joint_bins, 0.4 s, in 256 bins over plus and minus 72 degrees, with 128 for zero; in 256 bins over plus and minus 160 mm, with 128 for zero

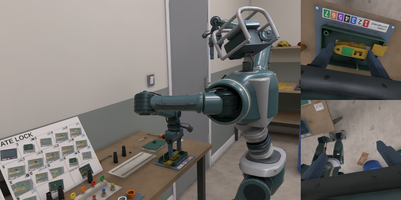R joints 7 139 21 91 -37 109 -163, 311 -358 505, 0 0 -100, 0 -100 0, 110. L joints 93 32 -115 118 81 -68 -93, 355 100 46, 0 0 -100, 0 100 0, 73. Torso joints 440. Base. Camera -287 1182 595, 57 -79 -21, -82 -58 -5

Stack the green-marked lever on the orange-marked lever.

128 128 128 128 128 128 128 255 127 128 128 128 127 128 128 159 128 128 128 128
